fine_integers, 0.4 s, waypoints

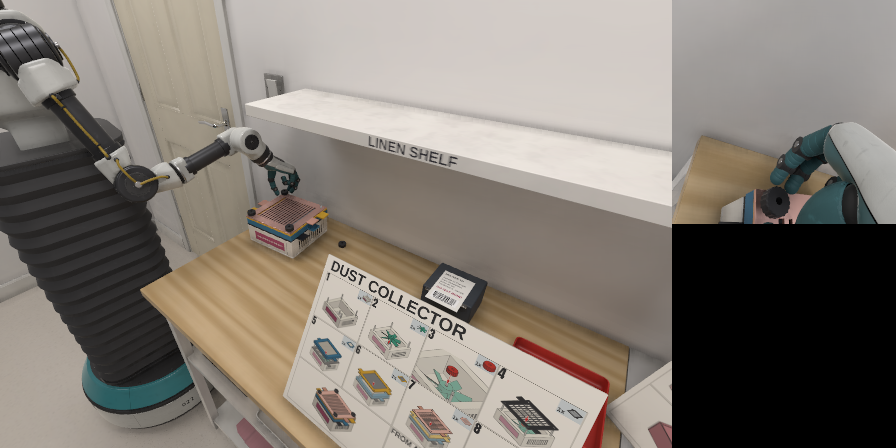R 504 -359 117, -1 -1 -100, 98 -20 -1, 32, tips 15 23 124, 24 70 125, 6 70 125, -10 40 63, -21 39 57. Base. Camera -52 -1222 647, 56 61 -55, 73 -68 -1
50443,-35937,11734,24340,19823,-193,3156,1497,2349,12397,2400,6977,12523,617,7033,12528,-961,4010,6296,-2100,3889,5687,0,0,0

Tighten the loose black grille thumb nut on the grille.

50568,-36013,11775,15942,27099,-135,2014,1491,2856,12400,2404,6275,12530,618,6302,12533,-963,4028,6636,-2083,3877,5904,-1,-1,0
